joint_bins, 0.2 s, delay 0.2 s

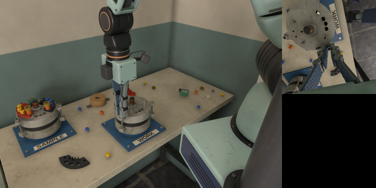R joints -59 26 -22 124 17 33 95, 330 252 127, 0 0 -100, -94 -34 0, 10. Torso joints 376. Base. Camera -203 349 513, 82 -25 -52, -29 -96 0

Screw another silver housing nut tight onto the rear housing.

110 133 108 128 145 132 199 0 128 128 128 128
